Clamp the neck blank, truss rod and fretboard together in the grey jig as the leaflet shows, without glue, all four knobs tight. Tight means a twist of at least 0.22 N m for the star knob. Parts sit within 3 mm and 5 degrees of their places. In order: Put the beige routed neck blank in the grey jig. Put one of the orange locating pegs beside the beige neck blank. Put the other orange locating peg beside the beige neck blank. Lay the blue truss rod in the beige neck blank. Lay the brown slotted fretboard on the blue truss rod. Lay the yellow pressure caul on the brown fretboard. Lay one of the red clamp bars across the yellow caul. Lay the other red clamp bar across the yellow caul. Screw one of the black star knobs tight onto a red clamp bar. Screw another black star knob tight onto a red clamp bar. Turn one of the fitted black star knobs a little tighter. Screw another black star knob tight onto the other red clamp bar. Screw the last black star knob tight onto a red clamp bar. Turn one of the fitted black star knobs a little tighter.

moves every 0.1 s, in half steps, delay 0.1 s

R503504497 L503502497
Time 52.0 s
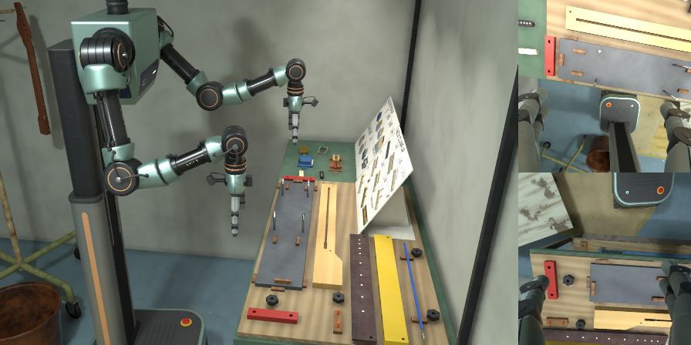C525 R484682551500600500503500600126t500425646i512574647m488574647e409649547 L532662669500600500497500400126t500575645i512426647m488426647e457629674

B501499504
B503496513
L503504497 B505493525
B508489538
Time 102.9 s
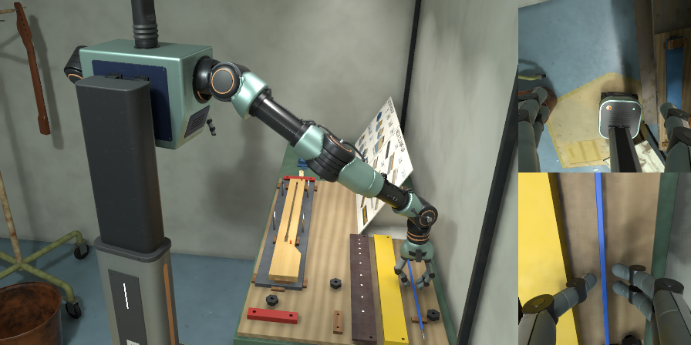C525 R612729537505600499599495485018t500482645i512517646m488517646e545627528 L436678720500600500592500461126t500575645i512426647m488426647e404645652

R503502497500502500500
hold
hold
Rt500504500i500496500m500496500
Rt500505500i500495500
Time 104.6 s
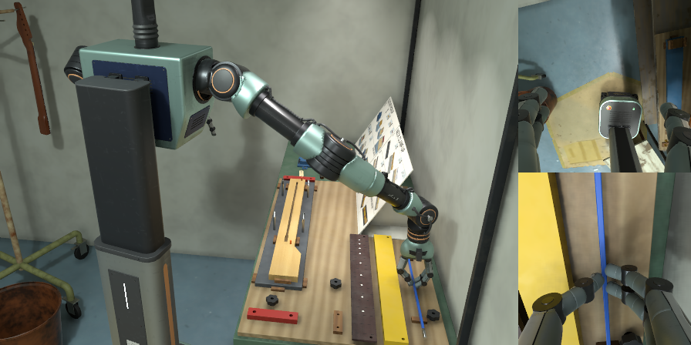C525 R613727536505600499599495485000t500491645i512508646m488508646e545624526 L436678720500600500592500461126t500575645i512426647m488426647e404645652

R503474500
R501484502
R501496502
hold
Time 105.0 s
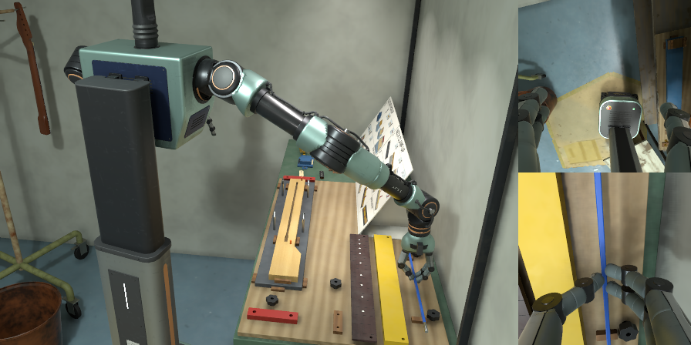C525 R612723536505600499599495485000t500491645i512508646m488508646e547619523 L436678720500600500592500461126t500575645i512426647m488426647e404645652

hold
R503492500
R503484500
hold
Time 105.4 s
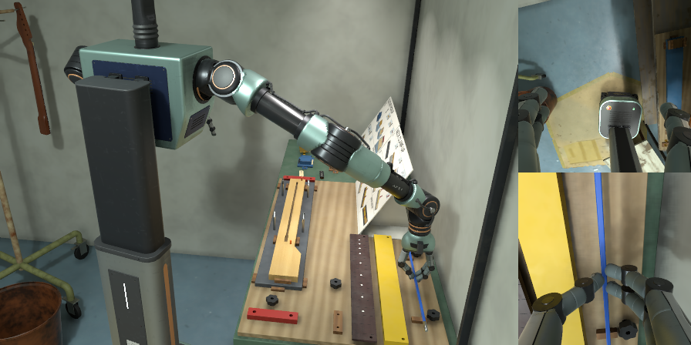C525 R613721536505600499599495485000t500491645i512508646m488508646e547618523 L436678720500600500592500461126t500575645i512426647m488426647e404645652

R501498502
hold
hold
B500501500
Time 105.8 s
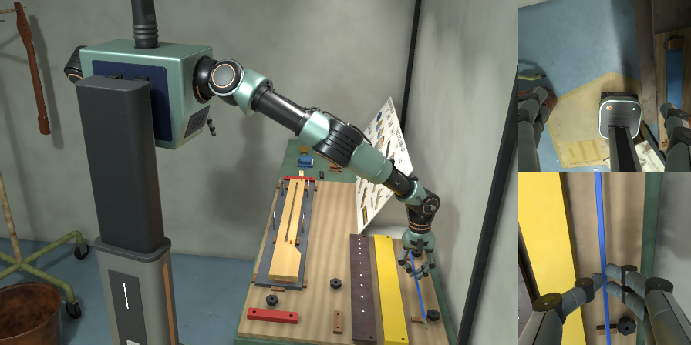C525 R612720536505600499599495485000t500491645i512508646m488508646e548615522 L436678720500600500592500461126t500575645i512426647m488426647e404645652

B498508500
B493520500
B488534500
B485546500
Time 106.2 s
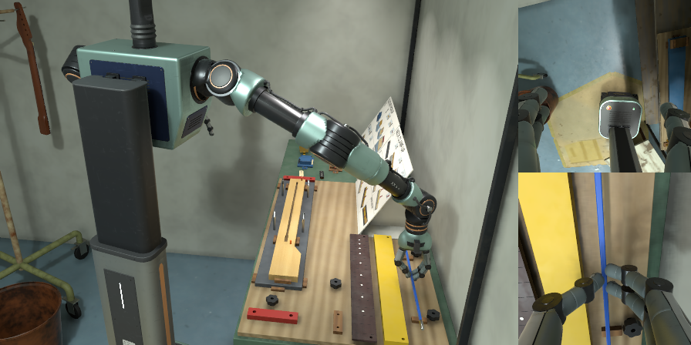C525 R608721537504600499599496485000t500491645i512508646m488508646e544615523 L432678721499600500592501461126t500575645i512426647m488426647e400645653

B483553499
B481557499
B481557500
B483551500
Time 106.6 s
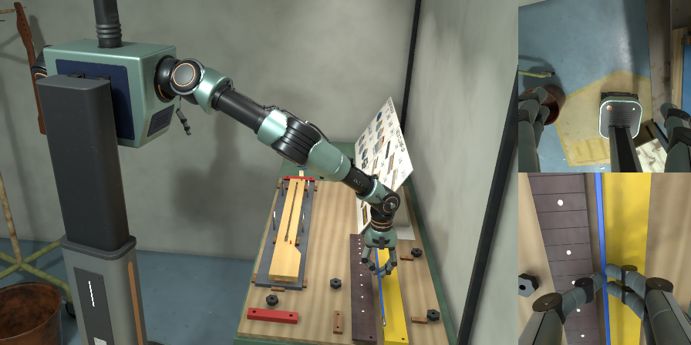C525 R583720539505600499599495485000t500491645i512508646m488508646e522614524 L406678723500600500592500461126t500575645i512426647m488426647e377645655

B487541500
B491529500
B496514501
R507508499 B501503507
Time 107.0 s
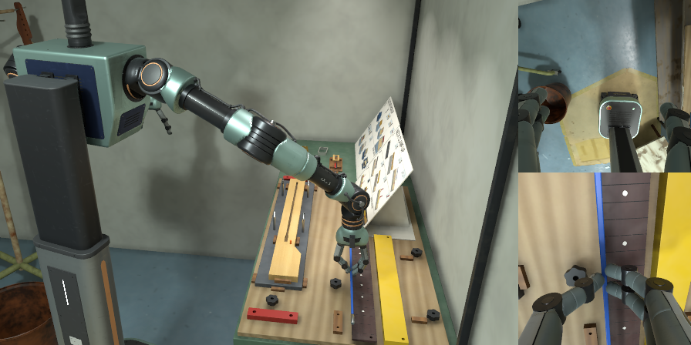C525 R566720541505600499599494485000t500491645i512508646m488508646e502615526 L389678725501600500592499461126t500575645i512426647m488426647e357645656

B509496523
B515494539
B518494547
B517495544
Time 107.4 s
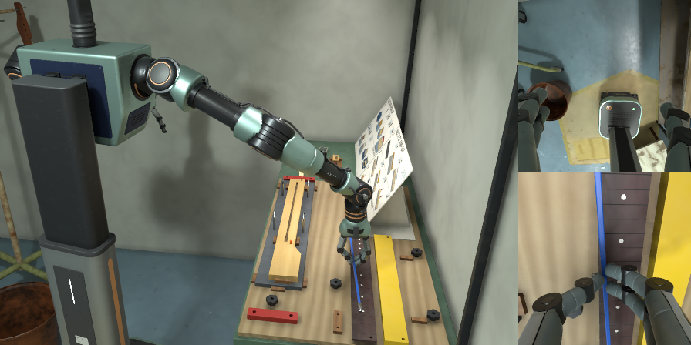C525 R573721562505600500600495494000t500491645i512508646m488508646e509615542 L380677729500600500595500470126t500575645i512426647m488426647e353645658

Rt500520489i500483491 B512496531
hold
R498500488
hold
